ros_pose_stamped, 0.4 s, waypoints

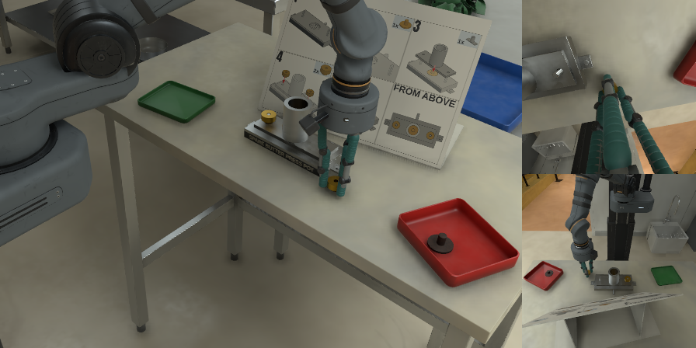R 561 -227 22, 0 0 -100, 53 -85 0, 29. Base. Camera -226 -688 722, 61 50 -61, 66 -75 4
pose: {position: {x: 0.5610, y: -0.2270, z: 0.0222}, orientation: {x: -0.961, y: -0.278, z: 0.000, w: 0.002}}
gripper: {position: 0.0293}
base: {forward: 0.0000, left: 0.0000, turn_left: 0.000}

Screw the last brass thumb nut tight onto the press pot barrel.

pose: {position: {x: 0.5726, y: -0.2113, z: 0.0530}, orientation: {x: -0.823, y: -0.568, z: 0.000, w: 0.000}}
gripper: {position: 0.0002}
